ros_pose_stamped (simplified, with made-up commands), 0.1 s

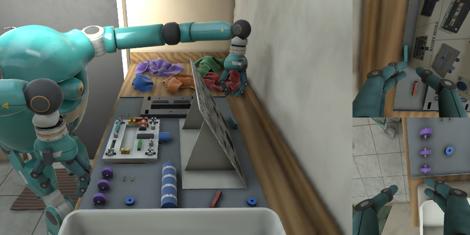R 499 -320 132, 0 -1 -100, 87 50 -1, 56, tips 0 -37 146, 12 36 146, -12 36 147. L 648 371 144, 2 -20 -98, -78 -61 11, 19, tips 0 19 146, 12 -17 147, -12 -17 147. Base. Camera 985 -627 606, -44 75 -49, 86 51 0
right_pose: {position: {x: 0.4989, y: -0.3199, z: 0.1325}, orientation: {x: 0.500, y: 0.866, z: -0.006, w: 0.003}}
right_gripper: {position: 0.0557}
right_thumb: {thumb_x: 0.0000, thumb_y: -0.0369, thumb_z: 0.1456}
right_index: {index_x: 0.0115, index_y: 0.0360, index_z: 0.1465}
right_middle: {middle_x: -0.0115, middle_y: 0.0357, middle_z: 0.1468}
left_pose: {position: {x: 0.6483, y: 0.3713, z: 0.1445}, orientation: {x: 0.896, y: -0.433, z: 0.051, w: 0.085}}
left_gripper: {position: 0.0187}
left_thumb: {thumb_x: 0.0000, thumb_y: 0.0185, thumb_z: 0.1457}
left_index: {index_x: 0.0115, index_y: -0.0174, index_z: 0.1466}
left_middle: {middle_x: -0.0115, middle_y: -0.0172, middle_z: 0.1465}
base: {forward: 0.0000, left: 0.0000, turn_left: 0.000}

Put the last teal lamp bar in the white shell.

right_pose: {position: {x: 0.4989, y: -0.3198, z: 0.1324}, orientation: {x: 0.500, y: 0.866, z: -0.006, w: 0.002}}
right_gripper: {position: 0.0564}
right_thumb: {thumb_x: 0.0000, thumb_y: -0.0378, thumb_z: 0.1453}
right_index: {index_x: 0.0115, index_y: 0.0362, index_z: 0.1464}
right_middle: {middle_x: -0.0115, middle_y: 0.0356, middle_z: 0.1467}
left_pose: {position: {x: 0.6740, y: 0.3596, z: 0.1074}, orientation: {x: 0.895, y: -0.435, z: 0.052, w: 0.080}}
left_gripper: {position: 0.0184}
left_thumb: {thumb_x: 0.0000, thumb_y: 0.0182, thumb_z: 0.1459}
left_index: {index_x: 0.0115, index_y: -0.0178, index_z: 0.1462}
left_middle: {middle_x: -0.0115, middle_y: -0.0175, middle_z: 0.1462}
